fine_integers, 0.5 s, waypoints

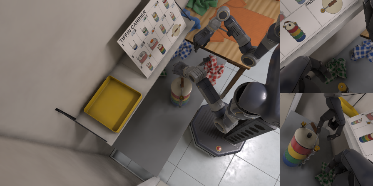R 409 -112 343, 4 8 -100, 38 92 9, 24, tips 15 20 124, 15 74 125, 6 44 75, -10 40 66, -21 39 60. L 427 68 330, 1 -13 -99, -97 23 -4, 35, tips 15 -22 124, 24 -72 126, 6 -72 125, -10 -40 66, -22 -39 60. Base. Camera 207 579 1484, 29 -21 -93, -82 -55 -13
40900,-11183,34292,5988,30605,1354,2392,1486,1972,12412,1478,7374,12519,612,4356,7462,-965,4014,6603,-2131,3916,5957,42652,6764,33011,18979,-24092,1604,3472,1508,-2209,12436,2420,-7193,12557,614,-7170,12549,-1005,-4002,6582,-2153,-3863,5967,0,0,0

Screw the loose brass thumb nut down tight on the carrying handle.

40844,-11150,34313,5987,30601,1333,2392,1497,1949,12414,1452,7390,12518,604,4385,7437,-970,4011,6558,-2090,3944,5873,40870,10337,34224,19494,-20975,4954,3584,1513,-2080,12438,2417,-7207,12555,611,-7169,12546,-1012,-3998,6552,-2129,-3862,5965,-1,3,0
